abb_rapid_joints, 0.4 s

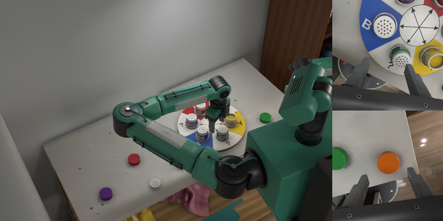R joints 95 64 -101 130 -92 83 -113, 432 -270 76, 0 1 -100, -1 -100 -1, 69. L joints 97 37 -95 125 94 -86 118, 439 103 119, 0 0 -100, 51 -86 0, 63. Torso joints 574. Base. Camera -597 686 1465, 65 -23 -73, -38 -92 -4
T_ROB_R: MoveAbsJ [95.0,63.8,-100.7,130.5,-92.5,83.4,-113.0], vmax, fine, tool0;
T_ROB_R: g_MoveTo 69.5;
T_ROB_L: MoveAbsJ [97.2,36.8,-95.3,125.0,93.9,-85.5,118.1], vmax, fine, tool0;
T_ROB_L: g_MoveTo 62.6;
Set_torso [573.7];
Set_base [0.0,0.0,0.0];

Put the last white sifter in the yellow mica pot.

T_ROB_R: MoveAbsJ [95.1,63.7,-100.7,130.4,-92.5,83.4,-113.0], vmax, fine, tool0;
T_ROB_L: MoveAbsJ [98.6,54.8,-95.3,134.0,94.7,-87.6,109.3], vmax, fine, tool0;
